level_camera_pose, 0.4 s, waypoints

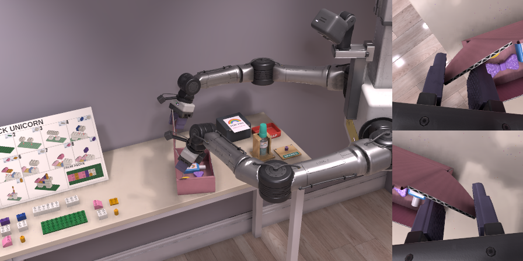R -121 1106 1744, -33 91 -23, -58 0 81, 35. L -89 1109 1473, -45 88 18, 38 0 92, 28. Base. Camera 1281, -2 55 84, 100 4 0
R470777686467591477442500581035 L478777618455588518538500592028 B500500500

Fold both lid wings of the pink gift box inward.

R476777682462591487468500595020 L484778623442581506511500599014
